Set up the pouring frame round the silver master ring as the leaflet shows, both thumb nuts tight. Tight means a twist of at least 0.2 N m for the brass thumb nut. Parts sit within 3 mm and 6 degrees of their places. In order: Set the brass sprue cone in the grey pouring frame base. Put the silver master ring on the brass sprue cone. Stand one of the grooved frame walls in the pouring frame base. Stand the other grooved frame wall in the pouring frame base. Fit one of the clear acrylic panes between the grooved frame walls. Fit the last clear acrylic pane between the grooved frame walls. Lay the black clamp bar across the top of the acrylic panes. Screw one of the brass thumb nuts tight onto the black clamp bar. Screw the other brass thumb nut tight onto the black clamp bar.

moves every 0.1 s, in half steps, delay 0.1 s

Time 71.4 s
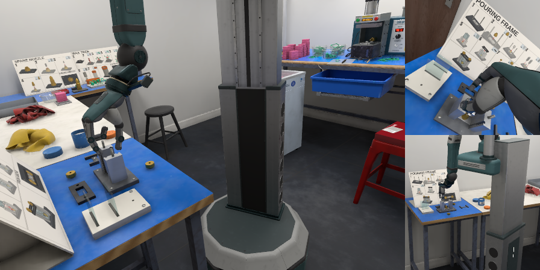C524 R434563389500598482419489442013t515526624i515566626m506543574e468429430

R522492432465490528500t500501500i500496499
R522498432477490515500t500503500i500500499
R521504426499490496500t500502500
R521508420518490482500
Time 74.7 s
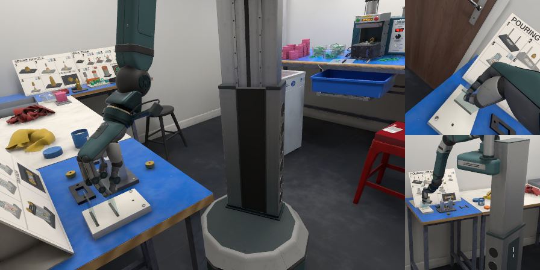C524 R443575359505598481428491431000t516540624i517554625m506543571e480446422

R500476500t500510497m500500497
R495460507
R490448519500504500500m500500497
R480440539500508500500
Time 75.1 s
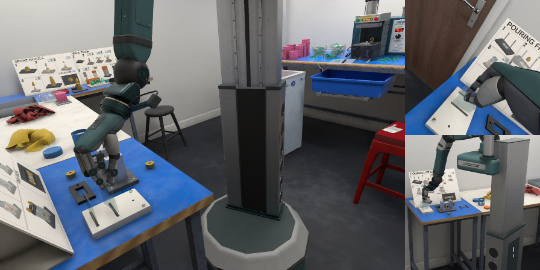C524 R442569360505598481428491432000t515540624i517554626m506544568e479441421

R469436562500512500500t502510496m500500497
R460438580500514500500
R460444589502516500500m500501498
R461452594502518500500
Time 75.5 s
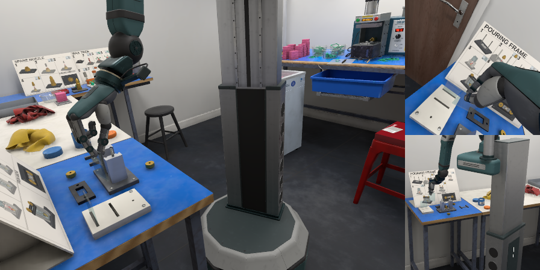C524 R436556374503598480422490438000t515540624i517554626m506544564e474426425

R464460598502518500500
R471476590500518500500
R477494573500514500500
R484514549502508500500
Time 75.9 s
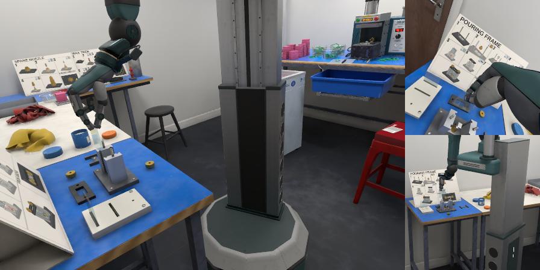C524 R429549394501598480414490450000t515540624i517554626m506545563e466415434

R491526524502504500500
R496526509
hold
hold
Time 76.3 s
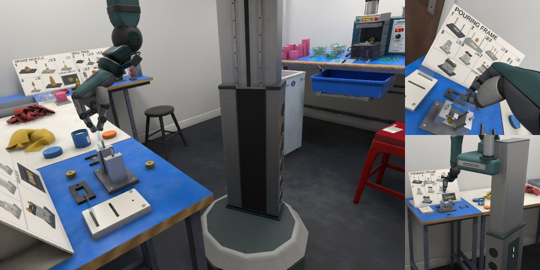C524 R428553397500598480413491451000t515540624i517554626m506545563e464418435

hold
hold
R500504500
R502508500
R502510502
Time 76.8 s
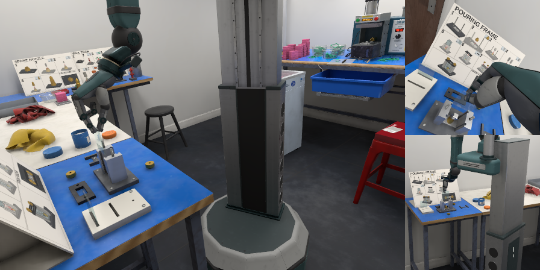C524 R428554397500598480413491451000t515540624i517554626m506545563e464419435

R500510502t503510497m500500499
R500512500
R500512500
R500510500
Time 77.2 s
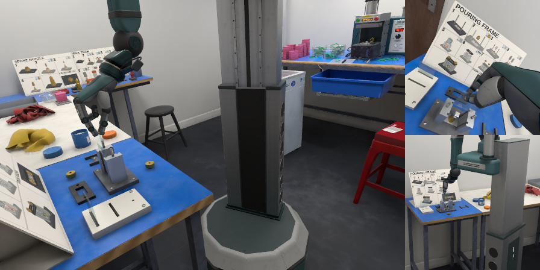C524 R428556397500598480413491451000t516540624i517554625m506545563e464421435

hold
hold
hold
R500504502500502498500t502508497i501491497
R500504502498504498500t502507498i501492498
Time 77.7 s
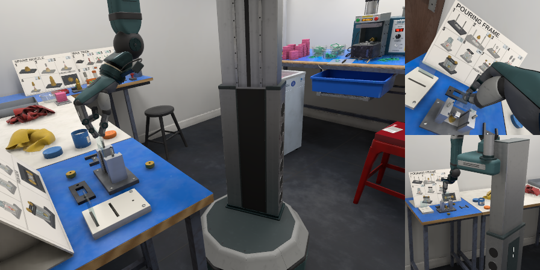C524 R428557397500598480413490451000t516540624i517554626m506545563e464422435

R498504502497504497500i500493498
R498504502497504497500t501506498m500500501
R500502500497506497500i501494497
R500502502495506497500t501506498i501494498m500500502
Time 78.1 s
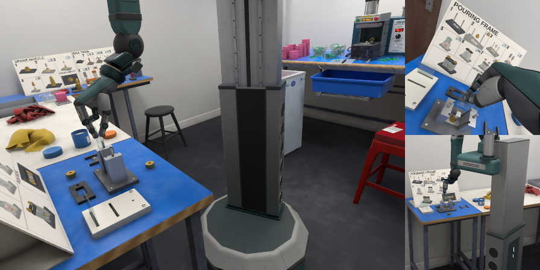C524 R428557397501598479412491454000t517539624i516554626m506545563e463422435

Ri501495498
R500502502498504498500
R500502500495504497500m500500501
R498502500495506497500
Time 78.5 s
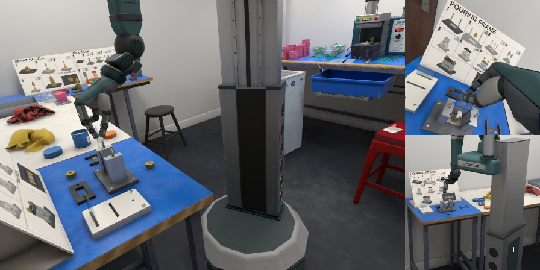C524 R428557397502597476410491457000t516539624i516554626m506545565e463422435

R498502500t501505499
R500502502498504498500
R500504502495506497500
R500504502495506497500
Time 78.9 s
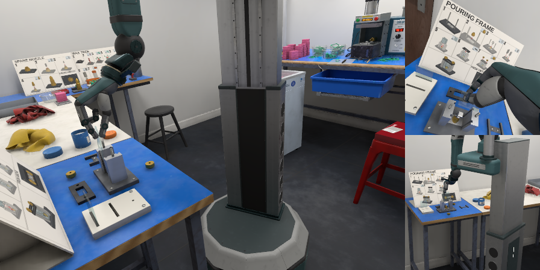C524 R428557397503596473409492460000t516539625i517554625m506545565e463423435

R500502500497504497500
R500504500497504497500
R498510500498504498500
R500518502498504498500
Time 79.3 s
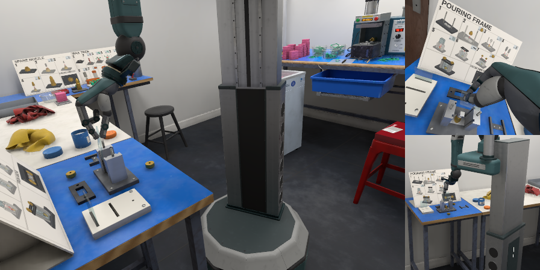C524 R428558397504596471407493464000t517539625i517554625m506545565e463424435

R500534502
R498546500
R500554500
R500550500t499507498m500500501
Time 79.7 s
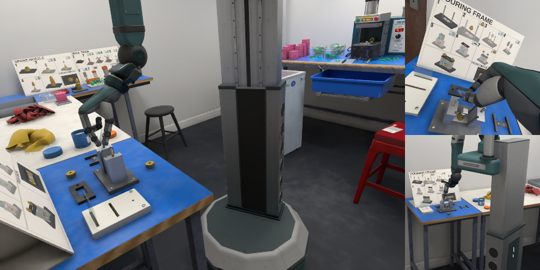C524 R428565397504595470407493465000t517538625i517554625m506545565e463433435

R500540502
R503534503
R503528503
hold
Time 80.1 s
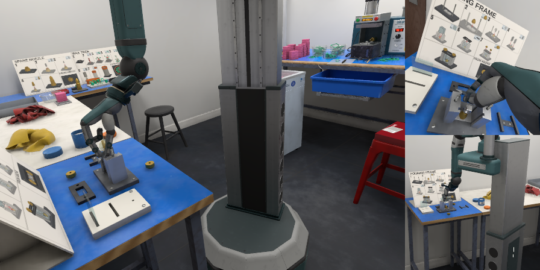C524 R427570396504595469407492465000t516539625i517555626m506546565e463437435

hold
hold
R507512505t500509497i501491497m500498500
R507506505i501490497m500499499
R507502505t501510497
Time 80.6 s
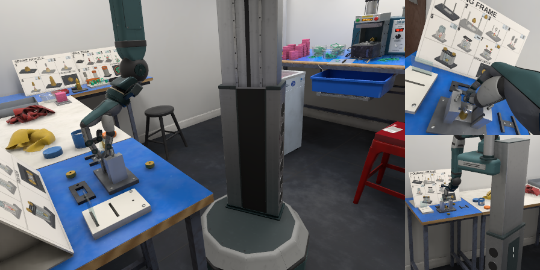C524 R427571396504595469407492465000t515539624i516554625m506546565e463437435

R508498507
R508494507m500499498
R505492505
R500492502
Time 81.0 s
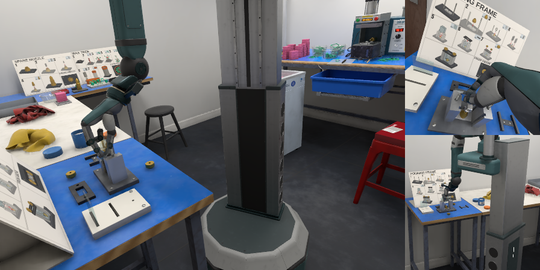C524 R428570397504595470407493465000t514538625i516553625m506546566e463436435

hold
hold
hold
R499492504
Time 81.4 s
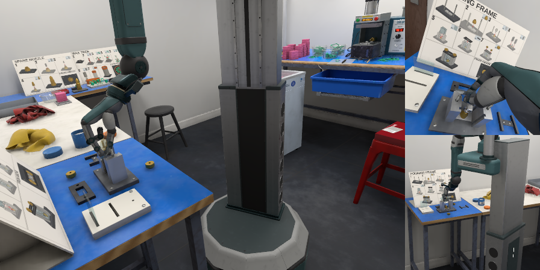C524 R428569396504595470407493465000t514538625i516553625m506547565e463435435

R497482505
R497474505
R497468503
R496462499
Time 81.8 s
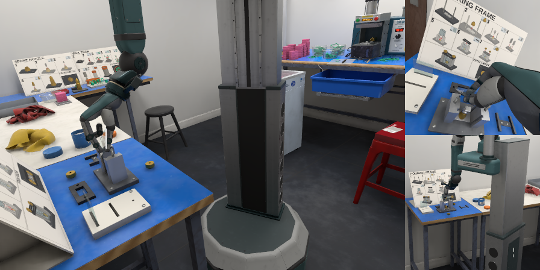C524 R428566397504595470407493465000t515538625i516553625m506546564e463431435

R497458497
R498458498
R498464498
R500478498
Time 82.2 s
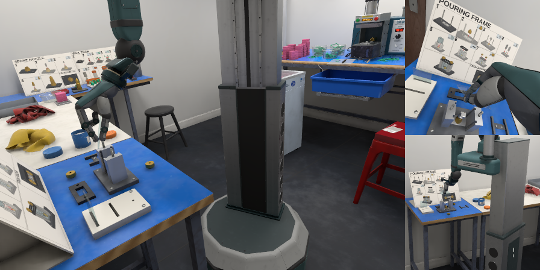C524 R427558396504595470407493465000t516538625i516553625m506546564e463424436

hold
hold
hold
hold
R498494511500504498500
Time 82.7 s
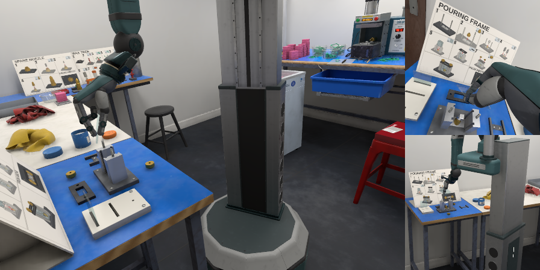C524 R427556396504595470407493465000t516538625i516553625m506546564e463422436

R495490526500508498500
R493488544501512494500
R495490561500516490500
R495498573501524485500
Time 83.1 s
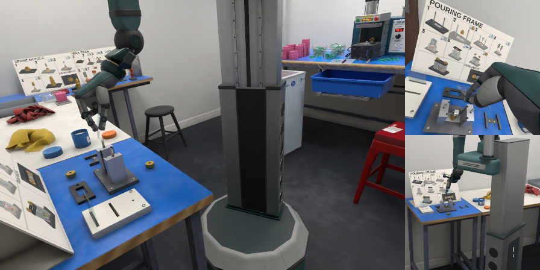C524 R427553404506595469404497473000t516538625i516553625m506546564e461418439

R496510583500528484500
R497528580500528482500
R500546574500528480500
R501562559500526480500
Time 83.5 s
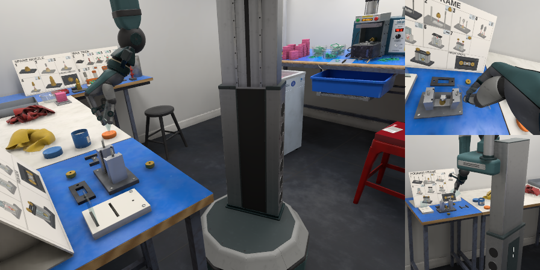C524 R427557418511594467401508490000t516538625i516553625m506546564e457418445

R500572545500524482500
R499576533501518485500
R498572521501514487500
R498560511500508492500
